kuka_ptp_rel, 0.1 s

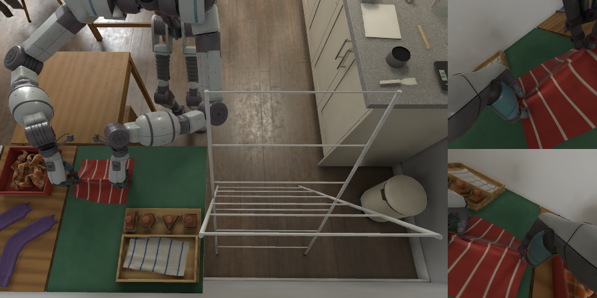R joints 77 54 -49 103 52 -65 40, 797 -281 66, 0 15 -99, 100 5 0, 0, tips 15 49 151, 25 63 155, 9 56 78. L joints 74 11 -52 98 11 -94 55, 766 -90 21, 1 -1 -100, -100 -5 -1, 15, tips 21 -33 153, 23 -83 155, 9 -54 93. Torso joints 407. Base. Camera 1060 394 1210, -37 -4 -93, -9 100 -1

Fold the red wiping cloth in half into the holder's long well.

R: GRIP(0.3)
L: PTP_REL {A1 0.00, A2 -0.03, A3 -0.02, A4 -0.07, A5 -0.02, A6 0.04, A7 0.00}
L: GRIP(15.2)
